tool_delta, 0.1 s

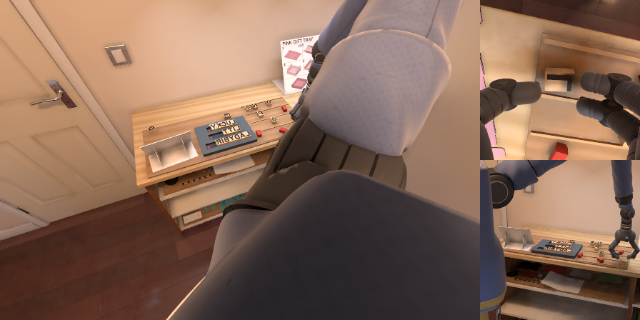R 329 663 809, 0 100 1, -87 0 -49, 38, tips 0 -31 159, 15 29 161, -15 29 160. Base. Head -59 51. Camera 710, 0 78 63, 100 0 0

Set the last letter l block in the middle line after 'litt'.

R501500514500500499501t500500500i500499500m500499500 B500500500 E501500
